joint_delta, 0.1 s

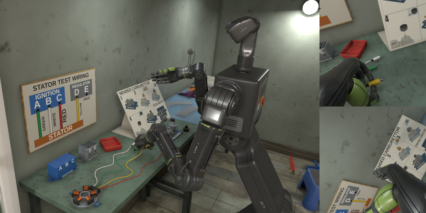R joints 41 16 -34 142 2 -99 139, 469 -59 1188, 68 73 -7, 66 -66 -36, 96, tips 15 -12 123, 21 106 124, 4 106 125, -13 107 122, -28 104 102. L joints 7 18 -30 113 11 -66 49, 439 59 810, 3 -41 -91, -100 -6 -1, 2, tips 18 -34 106, 18 -57 108, 6 -44 65, -10 -42 58, -21 -41 53. Torso joints 450. Base. Camera -193 1130 1511, 44 -83 -35, -87 -49 6

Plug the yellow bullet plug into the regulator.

L499483518521460456536498t500498498i501504498m500500500r500500500l501501501 B500500500
